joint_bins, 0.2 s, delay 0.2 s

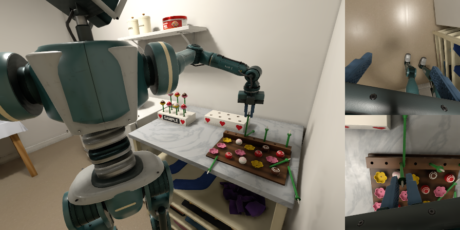R joints 100 45 101 103 -86 -72 -102, 42 -653 172, 8 -9 -99, -74 -68 0, 15. L joints 83 59 -75 97 -92 100 -142, 473 317 269, 0 0 -100, 0 -100 0, 110. Torso joints 489. Base. Camera -513 -33 508, 87 -32 -38, -38 -92 -8

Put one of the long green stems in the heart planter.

129 127 125 129 127 125 128 21 128 128 128 128 128 128 128 255 128 128 128 128
